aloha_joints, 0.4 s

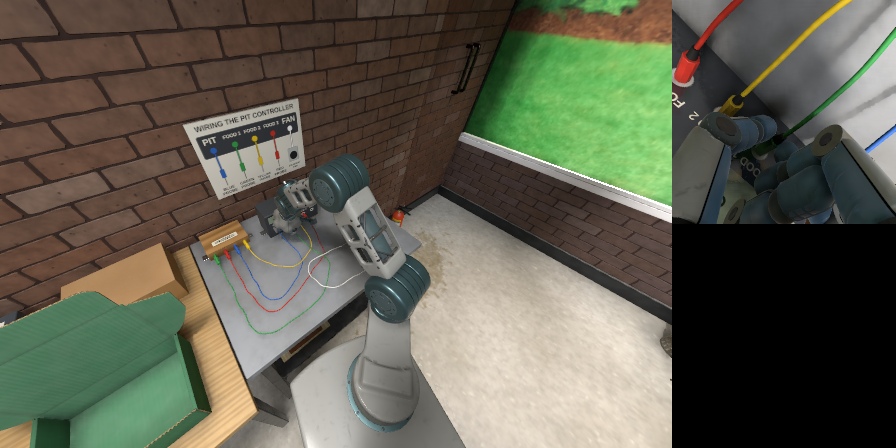R joints 35 -59 36 102 9 15 -87, 694 70 54, 48 5 -88, -26 96 -9, 5, tips 0 -22 161, -16 0 126, 0 2 151, 23 0 96. Torso joints 564. Base. Camera 14 132 738, 64 -27 -72, -39 -92 0
[0.615, -1.030, 0.620, 1.773, 0.152, 0.261, -1.518, 0.03, 0.000, -0.022, 0.161, -0.016, 0.000, 0.126, 0.000, 0.002, 0.151, 0.023, 0.000, 0.096, 0.564, 0.000, 0.000, 0.000]

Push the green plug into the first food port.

[0.616, -1.028, 0.620, 1.772, 0.153, 0.261, -1.519, 0.00, 0.000, 0.003, 0.150, -0.019, 0.000, 0.121, 0.000, -0.010, 0.143, 0.024, 0.000, 0.098, 0.564, 0.000, 0.000, 0.000]
